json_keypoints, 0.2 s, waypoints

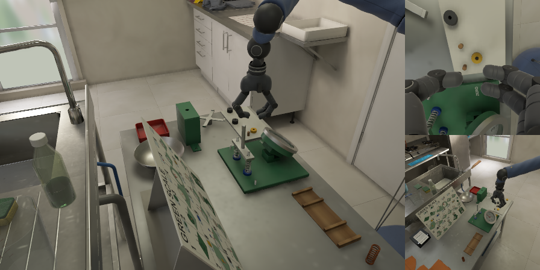R 676 -445 86, 0 0 -100, -98 20 0, 28, tips 0 -26 158, 15 25 160, -15 24 160. Base. Camera 1150 414 650, -25 -79 -55, -95 32 -3
{"arm": {"points": [675.4, -444.9, 205.9, 699.1, -449.9, 86.0, 652.2, -440.4, 85.9], "thumb": [0.0, -25.9, 158.2], "index": [15.2, 24.6, 159.6], "middle": [-15.2, 24.4, 159.9]}, "base": [0.0, 0.0, 0.000]}

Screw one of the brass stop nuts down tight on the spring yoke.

{"arm": {"points": [668.3, -457.5, 170.6, 691.1, -462.0, 50.6, 644.5, -453.6, 50.7], "thumb": [0.0, -25.5, 158.3], "index": [15.2, 24.7, 159.5], "middle": [-15.2, 24.1, 159.7]}}
